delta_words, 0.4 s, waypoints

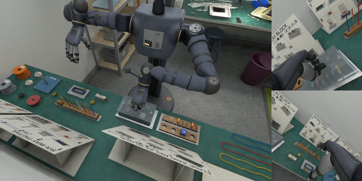R -287 470 614, 0 100 0, -37 0 -93, 96, tips 15 -12 123, 21 106 124, 4 106 125, -13 107 122, -28 104 102. L -5 701 435, -1 100 -2, 38 2 93, 8, tips 16 -35 124, 24 -59 125, 7 -59 125, -10 -43 56, -22 -42 51. Base. Camera 796, -1 79 62, 100 2 0

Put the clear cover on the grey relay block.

R right 0 tipaway 0 L down 1 open 3t500503500i500498500m500498500r500501500l500500500 B500500500
